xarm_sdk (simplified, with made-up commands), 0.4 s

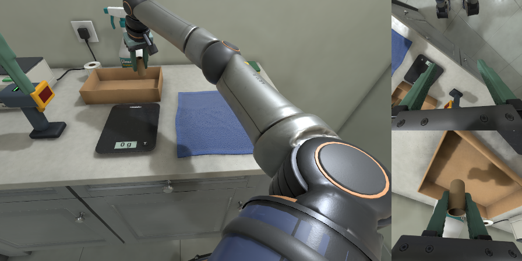R 673 -411 1008, 41 -11 -90, 27 96 0, 28. L 347 -25 1220, 0 0 -100, 0 100 0, 80. Camera 94 -61 1320, 46 -53 -71, -75 -66 0
right.set_servo_cartesian([672.6, -410.6, 1008.3, 179.7, 25.3, 164.1])
right.set_gripper_position(302)
left.set_servo_cartesian([346.9, -24.7, 1219.5, -180.0, 0.0, -180.0])
left.set_gripper_position(850)

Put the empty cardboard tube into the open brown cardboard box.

right.set_servo_cartesian([672.4, -410.4, 972.5, 179.7, 25.3, 164.1])
right.set_gripper_position(276)
